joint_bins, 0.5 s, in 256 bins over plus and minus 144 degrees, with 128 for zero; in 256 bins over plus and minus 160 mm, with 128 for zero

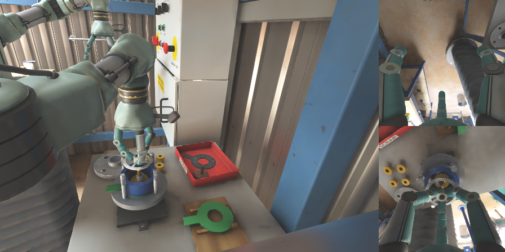R joints 70 73 -65 126 -133 121 -15, 366 -364 167, 0 0 -100, -91 -41 0, 16, tips 0 -16 145, 14 8 146, -14 8 146. L joints 117 46 -96 109 -108 119 -54, 439 220 329, 0 0 -100, 21 -98 0, 142, tips 0 82 147, 71 -41 147, -71 -41 147. Torso joints 378. Base. Camera 235 -782 462, 51 74 -43, 84 -54 5

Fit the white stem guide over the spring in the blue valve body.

126 128 128 128 128 126 129 2 128 128 128 128 128 128 128 128 128 128 128 128 128 128 128 128 255 128 128 128 128 128 128 128 128 128 128 128 128 128
